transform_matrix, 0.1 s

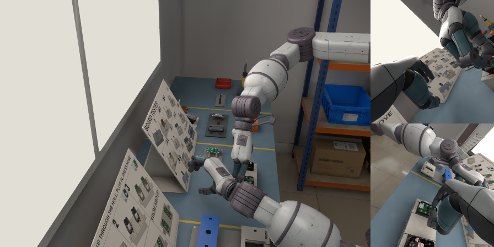R 688 39 855, 1 0 -100, 14 99 0, 2, tips 24 42 133, 27 75 136, 9 54 93. L 829 119 889, 59 -40 -70, -40 61 -68, 57, tips 21 -19 153, 30 -97 155, 5 -97 154. Base. Camera 709 1095 1660, 15 -86 -49, -99 -17 0
right matrix: -0.990 0.142 0.007 0.688 0.142 0.990 0.000 0.039 -0.007 0.001 -1.000 0.855; gripper: 0.002; thumb: 0.024 0.042 0.133; index: 0.027 0.075 0.136; middle: 0.009 0.054 0.093
left matrix: -0.699 -0.405 0.590 0.829 -0.688 0.606 -0.399 0.119 -0.196 -0.685 -0.702 0.889; gripper: 0.057; thumb: 0.021 -0.019 0.153; index: 0.030 -0.097 0.155; middle: 0.005 -0.097 0.154
base: 0.000 0.000 0.000

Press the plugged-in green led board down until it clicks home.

right matrix: -0.990 0.142 0.006 0.688 0.142 0.990 -0.001 0.039 -0.006 0.000 -1.000 0.855; gripper: 0.000; thumb: 0.024 0.046 0.133; index: 0.027 0.071 0.136
left middle: 0.005 -0.097 0.155
